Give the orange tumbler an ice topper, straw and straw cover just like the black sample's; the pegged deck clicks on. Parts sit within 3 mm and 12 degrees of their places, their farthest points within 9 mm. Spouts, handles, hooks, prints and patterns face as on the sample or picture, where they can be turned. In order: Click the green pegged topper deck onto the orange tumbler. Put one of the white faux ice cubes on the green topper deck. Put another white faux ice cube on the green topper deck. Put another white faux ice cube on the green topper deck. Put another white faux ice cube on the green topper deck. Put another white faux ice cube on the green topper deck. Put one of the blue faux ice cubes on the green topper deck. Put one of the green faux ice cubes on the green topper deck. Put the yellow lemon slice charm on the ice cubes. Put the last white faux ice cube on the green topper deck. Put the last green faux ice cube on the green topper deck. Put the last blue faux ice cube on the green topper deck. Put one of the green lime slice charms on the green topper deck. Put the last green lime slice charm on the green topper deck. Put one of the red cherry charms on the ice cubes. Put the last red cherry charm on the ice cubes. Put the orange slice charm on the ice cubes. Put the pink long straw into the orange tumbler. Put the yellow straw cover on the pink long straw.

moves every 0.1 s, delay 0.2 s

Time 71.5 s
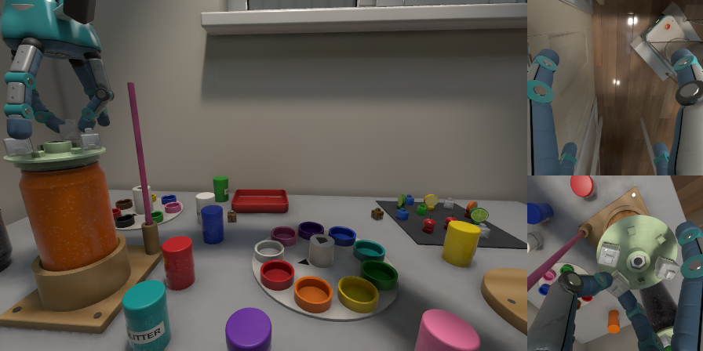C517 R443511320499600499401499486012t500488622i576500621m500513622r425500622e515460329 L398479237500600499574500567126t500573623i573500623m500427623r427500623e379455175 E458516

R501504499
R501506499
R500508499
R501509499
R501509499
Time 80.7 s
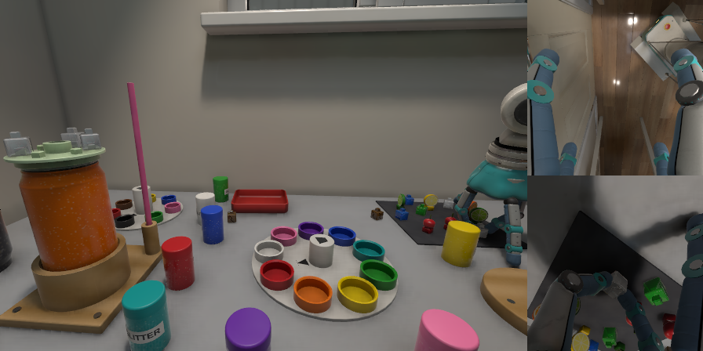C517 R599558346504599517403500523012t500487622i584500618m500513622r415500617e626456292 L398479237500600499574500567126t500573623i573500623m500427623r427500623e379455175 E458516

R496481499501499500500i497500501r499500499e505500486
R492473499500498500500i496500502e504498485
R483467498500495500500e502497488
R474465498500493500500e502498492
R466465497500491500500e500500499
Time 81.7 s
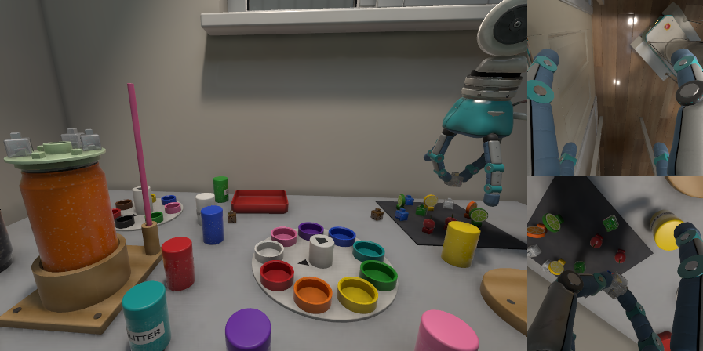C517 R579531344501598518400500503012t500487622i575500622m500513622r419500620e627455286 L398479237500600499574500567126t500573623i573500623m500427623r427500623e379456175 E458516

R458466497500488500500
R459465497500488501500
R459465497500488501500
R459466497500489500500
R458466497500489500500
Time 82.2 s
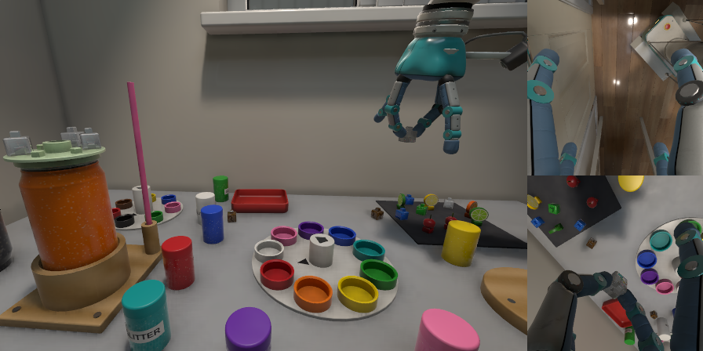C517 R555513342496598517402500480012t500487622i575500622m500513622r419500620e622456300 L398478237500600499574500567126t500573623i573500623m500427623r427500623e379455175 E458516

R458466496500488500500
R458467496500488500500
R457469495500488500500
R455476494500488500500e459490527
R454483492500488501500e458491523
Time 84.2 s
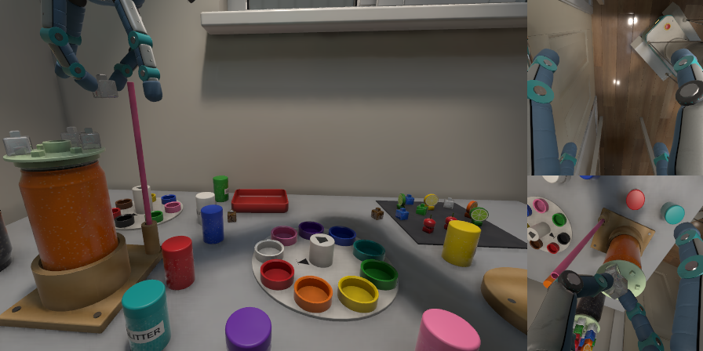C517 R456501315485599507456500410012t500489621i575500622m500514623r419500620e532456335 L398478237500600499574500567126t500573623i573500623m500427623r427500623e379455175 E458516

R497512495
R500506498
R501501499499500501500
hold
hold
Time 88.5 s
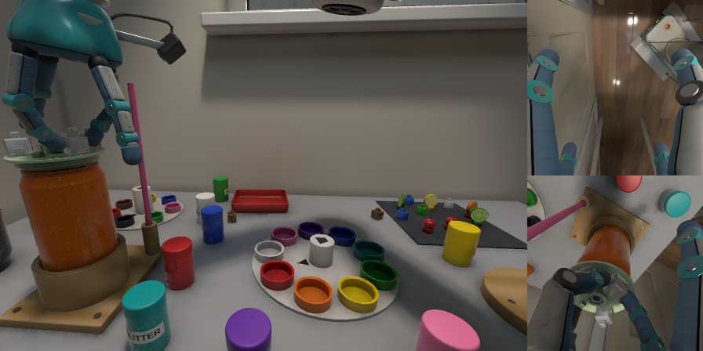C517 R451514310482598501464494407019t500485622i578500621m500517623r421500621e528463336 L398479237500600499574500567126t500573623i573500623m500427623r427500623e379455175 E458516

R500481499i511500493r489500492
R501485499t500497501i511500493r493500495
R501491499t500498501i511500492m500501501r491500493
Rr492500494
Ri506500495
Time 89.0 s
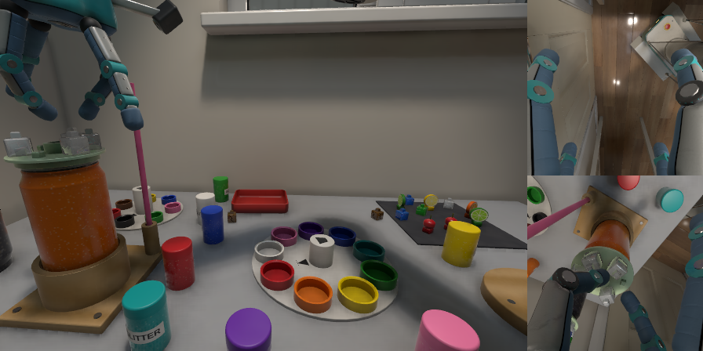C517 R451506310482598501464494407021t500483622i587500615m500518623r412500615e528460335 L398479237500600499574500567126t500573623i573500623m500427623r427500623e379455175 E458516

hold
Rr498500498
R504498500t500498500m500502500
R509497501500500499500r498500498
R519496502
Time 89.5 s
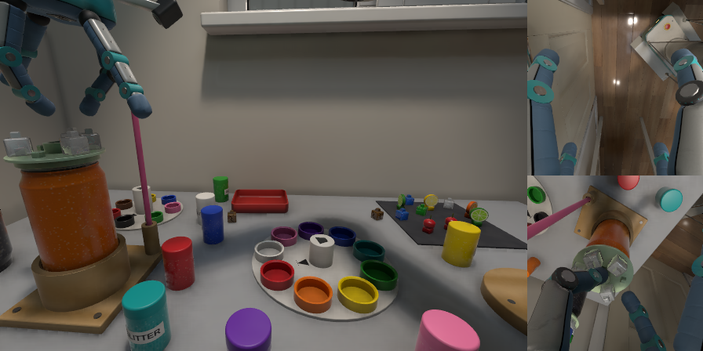C517 R451505310482598501464494407024t500482623i596500609m500519624r405500610e528459335 L398479237500600499574500567126t500573623i573500623m500427623r427500623e379455175 E458516

R531495503499501498500
R542493505499502498500r497500497
R549492506500502498500e544492507
R553491506499502497500
R554491506499502496500
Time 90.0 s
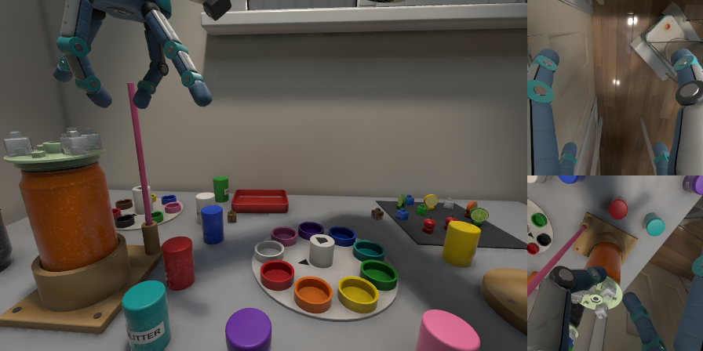C517 R467503312485599500462494408027t500480623i596500609m500520624r406500610e540458338 L398479237500600499574500567126t500573623i573500623m500427623r427500623e379455175 E458516

R552494508499502496500
R551498511499502497500
R550503515499502497500
R547509518499502497500
R545513521499502496500
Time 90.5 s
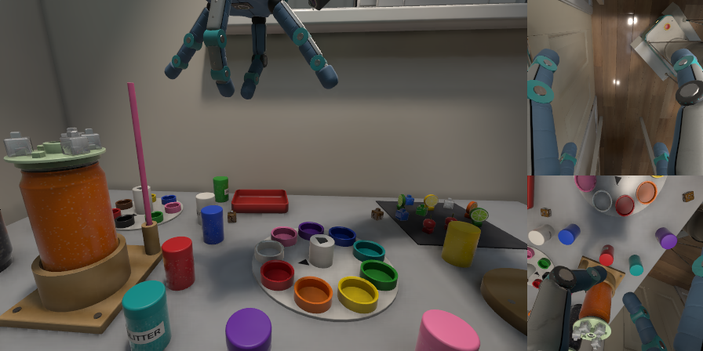C517 R496501317490600499458495409027t500480623i596500609m500520624r406500610e567456339 L398479237500600499574500567126t500573623i573500623m500427623r427500623e379456175 E458516

R544515523499502496500
R545517524499502497500
R545517525500502497500
R544517525500502497500
R543517524499502497500
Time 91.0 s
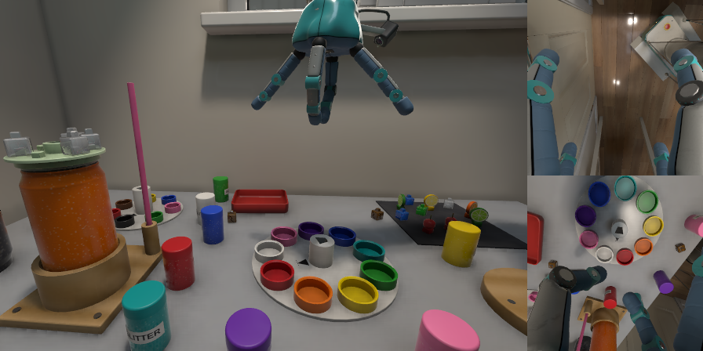C517 R521509330496600497454496411027t500480623i596500609m500520624r406500610e594459330 L398479237500600499574500567126t500573623i573500623m500427623r427500623e379456175 E458516

R545517524499502497500
R545517524499502497500
R544517524499503497500
R544517525499502497500
R544517525500502497500
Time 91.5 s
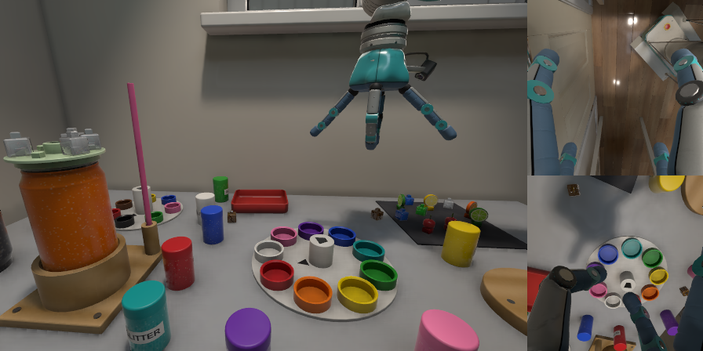C517 R546520344501600495451497413027t500480623i596500609m500520624r406500610e610457317 L398479237500600499574500567126t500573623i573500623m500427623r427500623e379456175 E458516

R544517524500502497500
R544516524499502497500
R544517524499502497500e503503498
R544517524499502497500e502505501
R544517525499502497500
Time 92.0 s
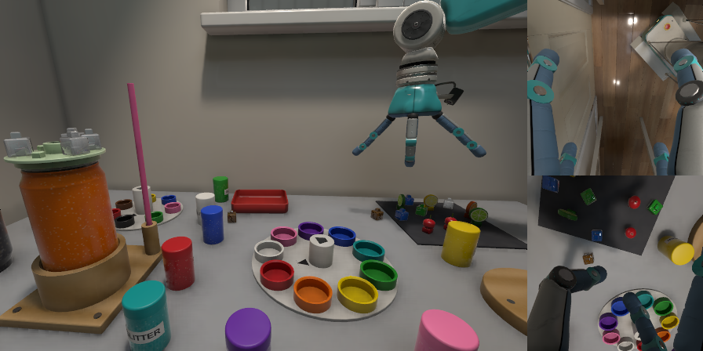C517 R570530357506600493447498415027t500480623i596500609m500520624r406500610e615455310 L398479237500600499574500567126t500573623i573500623m500427623r427500623e379456175 E458516

R543517524499502497500
R543517524499502497500
R543517524499502497500
R540518522500502498500
R534517519500502498500
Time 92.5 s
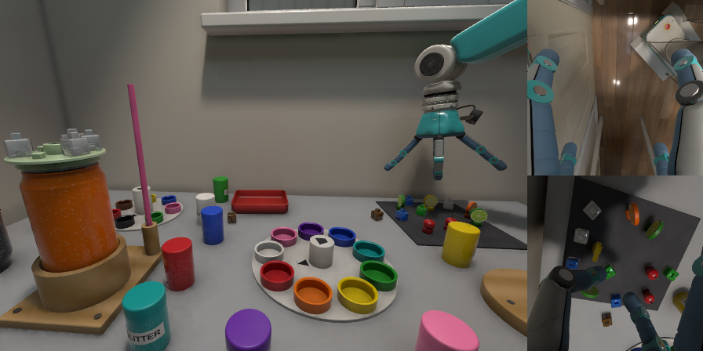C517 R595540371511599491444499417027t500480623i596500609m500520624r406500610e614458313 L398479237500600499574500567126t500573623i573500623m500427623r427500623e379456175 E458516

R524516513
R514512508500500499500
R507507503500500499500
R502503500
hold
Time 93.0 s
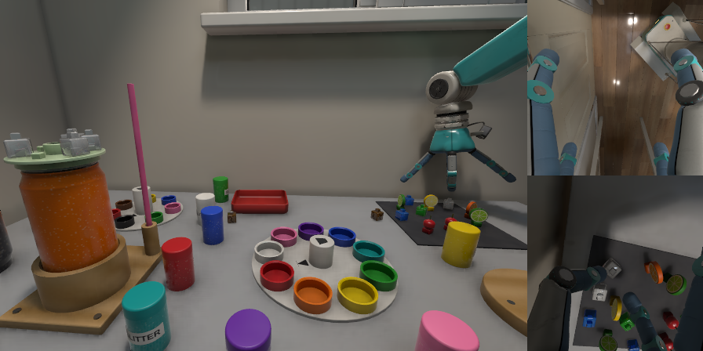C517 R609549379514598489442499419027t500480623i596500609m500520624r406500610e610463320 L398479237500600499574500567126t500573623i573500623m500427623r427500623e379456175 E458516

hold
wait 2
R500502500
R499506500
R499511499
R500514499
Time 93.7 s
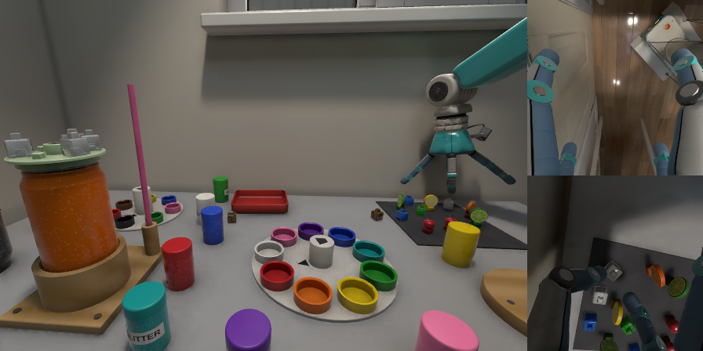C517 R609550379514598490442500419027t500480623i596500609m500520624r406500610e610464320 L398479237500600499574500567126t500573623i573500623m500427623r427500623e379456175 E458516

R500515500
R500513499t500504500m500495500r498500498
R500507499t500505500m500494500
R500502500t500505500m500494500
Rt500505500m500495499
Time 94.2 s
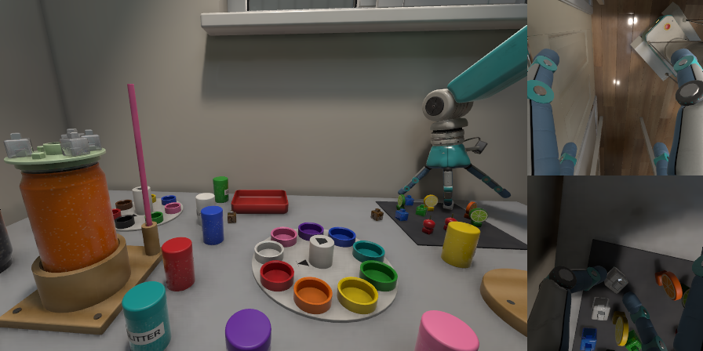C517 R609558379514598490442500419026t500480623i596500609m500520624r406500610e608467323 L398479237500600499574500567126t500573623i573500623m500427623r427500623e379456175 E458516

Rt500504498m500494497r498500498
R500499499t500510494i497500503m500484491r500500499
Rt500517489i495500504m500474483r502500502
Rt500520487m500471479r504500504
Ri495500504r505500504
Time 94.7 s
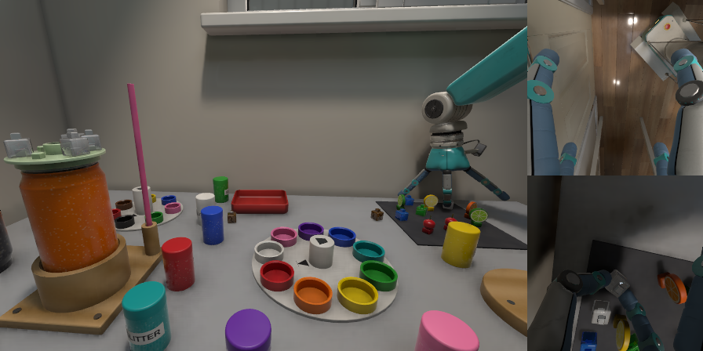C517 R608559379514598490442500419014t500486622i596500609m500513623r407500611e608468323 L398479237500600499574500567126t500573623i573500623m500427623r427500623e379456175 E458516

R500498500i495500504r505500504
R500494500i495500504r505500503
R500489499i494500504r503500502
R497482497i495500504r502500501
R492475495i496500503r504500502
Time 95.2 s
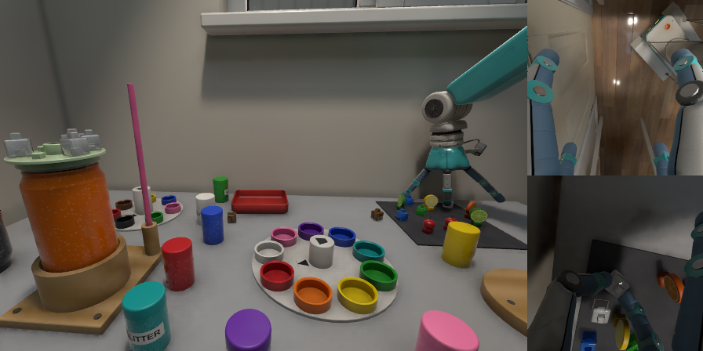C517 R608558379514598490442500419012t500487622i588500615m500512622r413500616e608467323 L398479237500600499574500567126t500573623i573500623m500427623r427500623e379456175 E458516

R482472491500499500500i496500502
R473471487500498500500i499500501r504500502
R464473483r504500502
R459476480500499500500i499500500r504500502
R456477478500498500500i501500499r504500502
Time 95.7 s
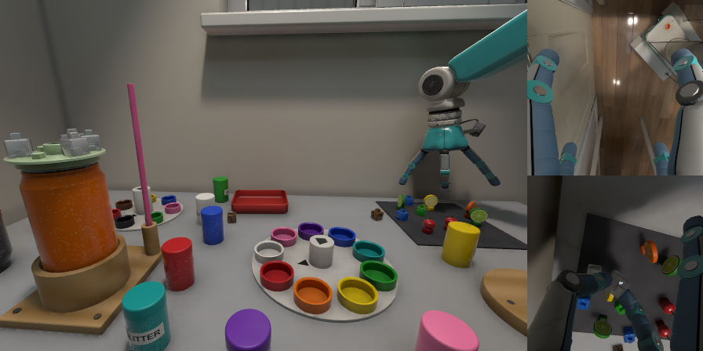C517 R601545375514598490443500418012t500487622i582500619m500512622r419500619e612461317 L398479237500600499574500567126t500573623i573500623m500427623r427500623e379456175 E458516

R456477478500498500500
R456477479i498500501r503500501
R456477479500499500500
R456477479500498500500
R456478479499498501500
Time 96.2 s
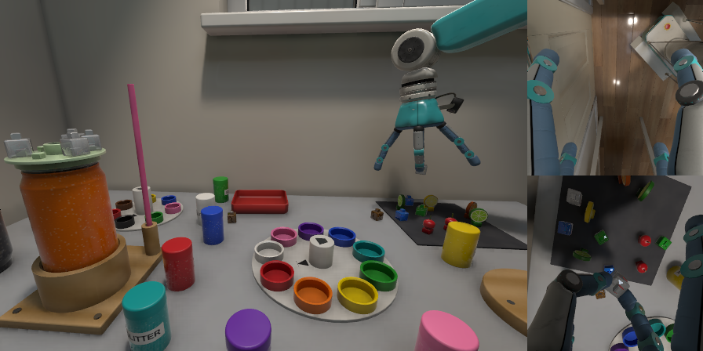C517 R576533364515598491445500416012t500487622i583500618m500512622r423500621e612458315 L398479237500600499574500567126t500573623i573500623m500427623r427500623e379456175 E458516

R456478479499498501500i498500501
R456477478
R456477478500498500500
R456477479e475501520
R456477479500498500500
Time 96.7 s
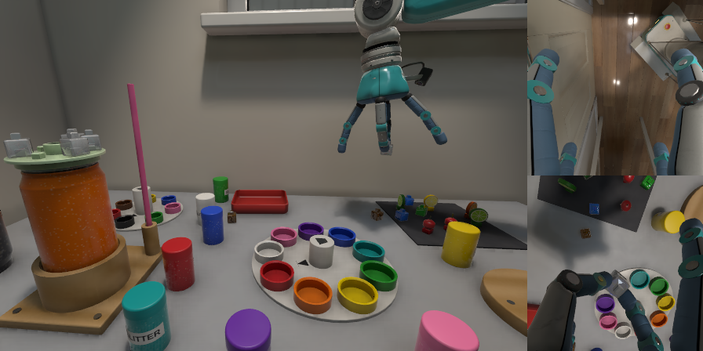C517 R552521352515598491448500414012t500487622i579500620m500512622r425500622e607459321 L398479237500600499574500567126t500573623i573500623m500427623r427500623e379456175 E458516

R456477479
R456477478499498501500
R456477479
R456477479500499500500
R455477478500498500500e455492513
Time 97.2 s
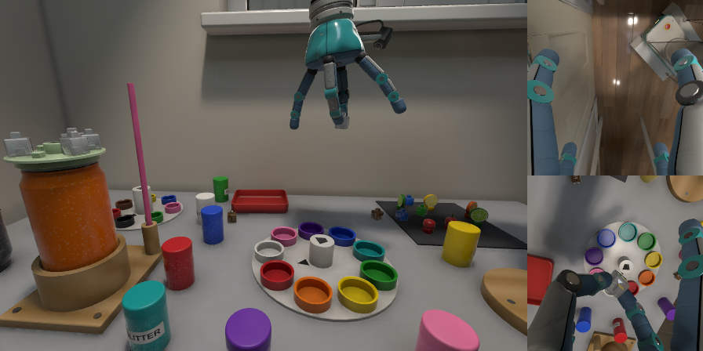C517 R527508340515598491452500412012t500487622i579500621m500512622r425500622e590459333 L398479237500600499574500567126t500573623i573500623m500427623r427500623e379456175 E458516

R456477478e454488508
R457477479500498500500
R456477479e453487501
R455479479500498501500e454481495
R455484481500498501500e454483492
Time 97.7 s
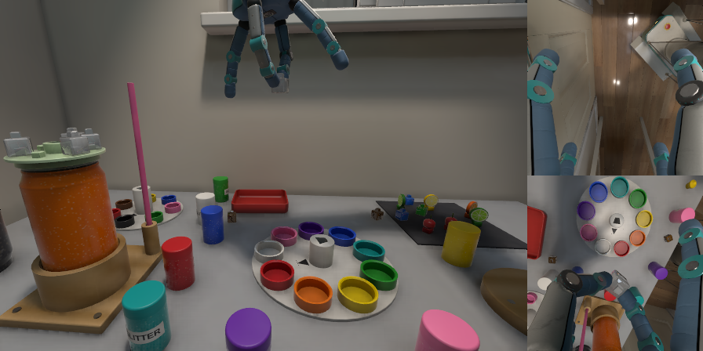C517 R502496329516598492454500411012t500487622i579500621m500512622r425500622e565455339 L398479237500600499574500567126t500573623i573500623m500427623r427500623e379456175 E458516

R455491483e454485489
R453501488500498500500e453492488
R452509492e454502489
R451515494500498501500e453509488
R451518495500498501500e453513486
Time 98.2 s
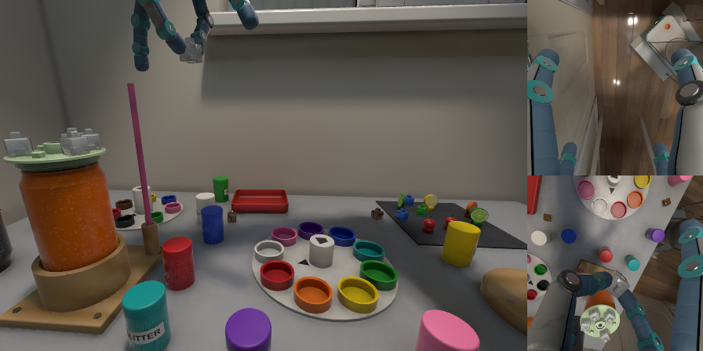C517 R476490320516598492457500410012t500487622i579500621m500512622r425500622e539447334 L398479237500600499574500567126t500573623i573500623m500427623r427500623e379456175 E458516

R451519495e453514482
R451518495500498501500e453514477
R456519496
R463520497500499500500
R474518498
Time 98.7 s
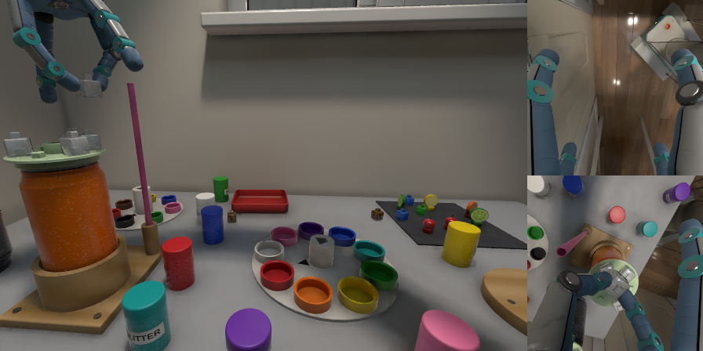C517 R449500317516598492460499408012t500487622i579500621m500512622r425500622e512454324 L398479237500600499574500567126t500573623i573500623m500427623r427500623e379455175 E458516

R484515498
R493509499
R499504499
R501501499
hold
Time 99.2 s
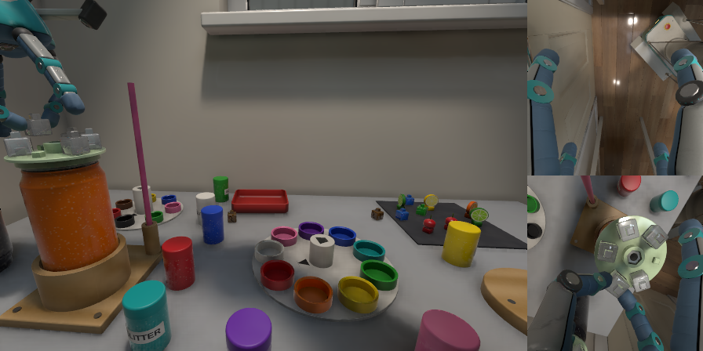C517 R436510316517598492461499408012t500487622i579500621m500512622r425500622e499461316 L398479237500600499574500567126t500573623i573500623m500427623r427500623e379455175 E458516

hold
R501499500500499500500
R501501500
R502503499499499499500
R501503499
